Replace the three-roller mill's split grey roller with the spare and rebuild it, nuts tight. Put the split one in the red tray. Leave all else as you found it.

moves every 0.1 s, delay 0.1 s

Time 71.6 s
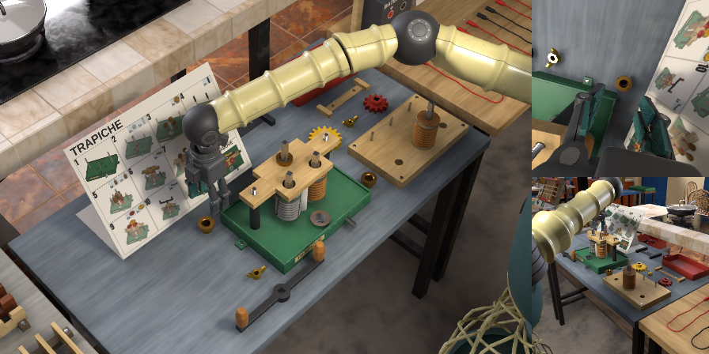C549 R469825524499600500431500572060e581743563

R532465515e524466531
R539474520e528468536
R543481521e531471538
R545487521e532475537
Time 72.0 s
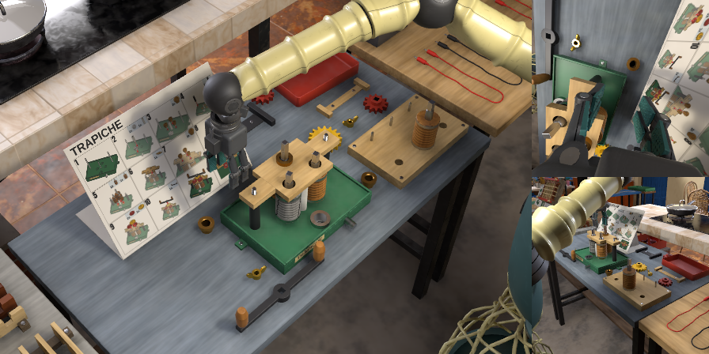C549 R480810529499600500431499572060e591727576

R546490522e533477536
R546495522e533481534
R544500521e531486531
R531512515e520497523
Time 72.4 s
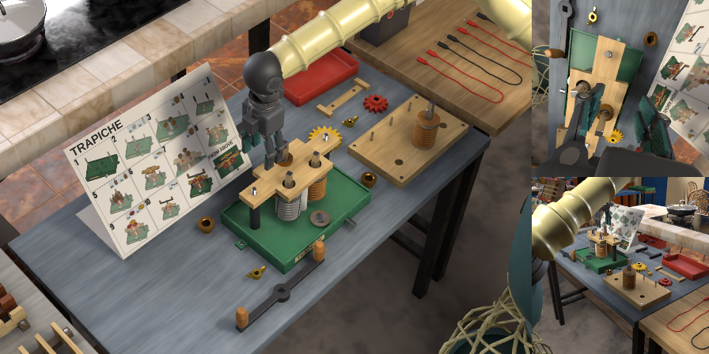C549 R502805539499600500431499572060e607716592

R518522509e507505513
R507522504e500507506
R503513501e498506503
R502504500
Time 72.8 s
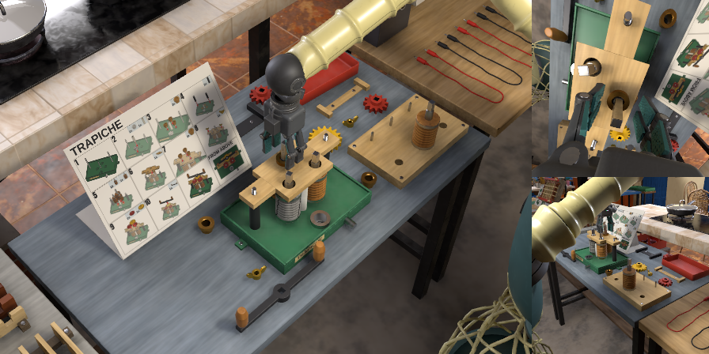C549 R511812544499600499431500572060e612716599

R501501500
R500500500500500500460
R500501500500500500460
R500500500500500500460
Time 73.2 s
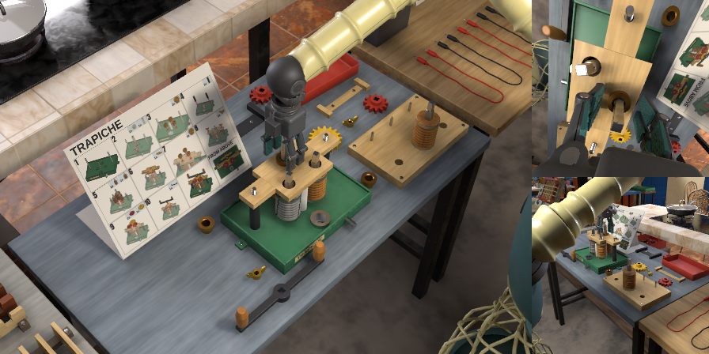C549 R512813544500600499431500572060e612717599

R500500500500500500460
R499500500501500500490
R500500500501500500490
R500500500500500500490
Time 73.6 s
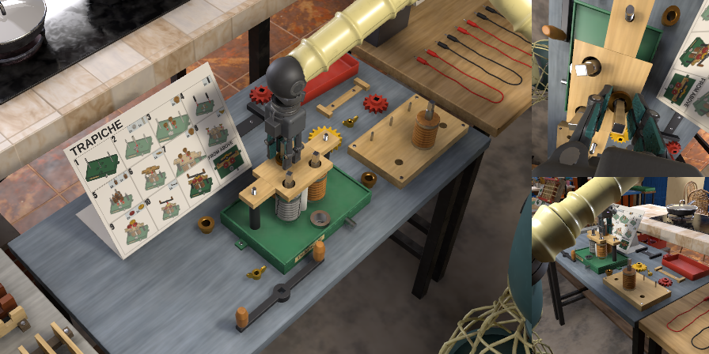C549 R512813544500600500431500572037e612717599

hold
hold
hold
hold
R500490500
